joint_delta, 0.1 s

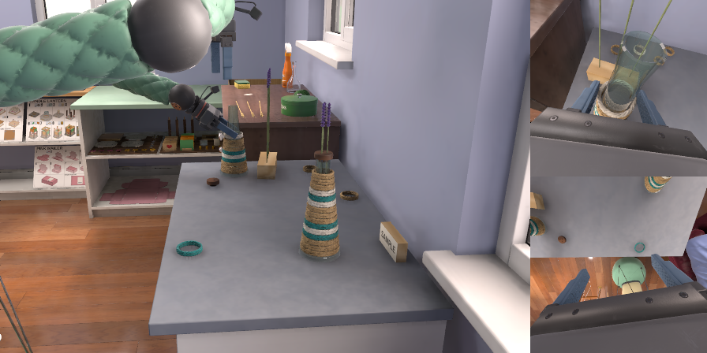R joints 104 28 -85 99 -76 99 -107, 740 -2 414, 0 0 -100, 0 -100 0, 110. L joints 88 69 -103 106 44 -29 -130, 877 425 149, 79 -22 -58, -26 -96 0, 65. Torso joints 628. Base. Camera 462 -1205 574, 29 90 -33, 95 -31 0

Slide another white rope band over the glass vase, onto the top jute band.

L497499501500492499504517 B500500500
